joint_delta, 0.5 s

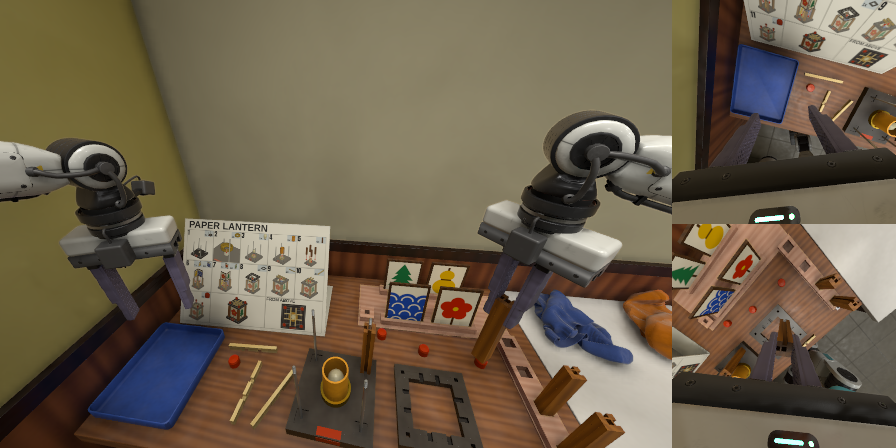R joints 119 78 -98 122 -74 104 -58, 341 -350 1061, 0 -1 -100, -97 -23 0, 22. L joints 119 29 -123 78 -61 79 -140, 540 200 1026, 0 0 -100, 0 -100 0, 80. Torso joints 381. Base. Camera 157 -24 1375, 83 -23 -50, -27 -96 0

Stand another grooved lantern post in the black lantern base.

R496301573495598477446493 B500500500
